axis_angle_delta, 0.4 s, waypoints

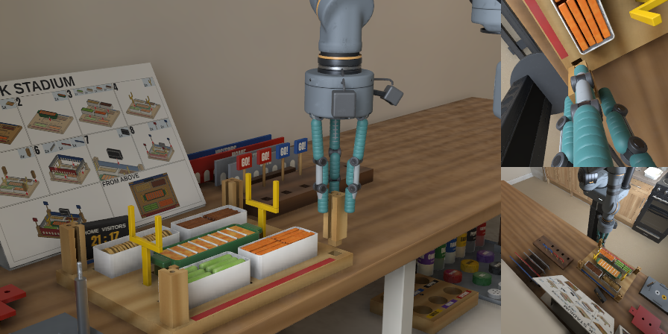R 335 279 104, 0 0 -100, 97 26 0, 30. Base. Camera -335 1132 456, 68 -68 -27, -71 -71 0

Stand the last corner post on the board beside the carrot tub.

position: -0.1 0.0 -0.3; rotation: 0.73 0.50 -0.47 0.3; gripper: 2.5
